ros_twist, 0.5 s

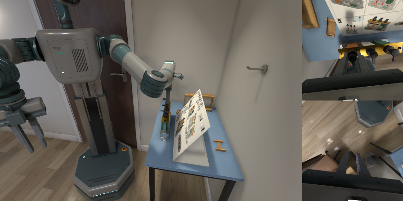R 582 -58 1066, 0 0 -100, -36 93 0, 26. L 175 565 931, 1 1 -100, 93 -38 0, 32. Base. Camera 1012 246 1431, -85 20 -48, 23 97 -1

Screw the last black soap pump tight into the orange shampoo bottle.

right_twist: {linear: {x: 0.000, y: -0.001, z: 0.000}, angular: {x: 0.00, y: 0.00, z: 0.00}}
right_gripper: {position: 0.026}
left_twist: {linear: {x: 0.000, y: -0.001, z: -0.004}, angular: {x: 0.00, y: 0.00, z: 0.00}}
left_gripper: {position: 0.000}
cmd_vel: {linear: {x: 0.000, y: 0.000}, angular: {z: 0.000}}
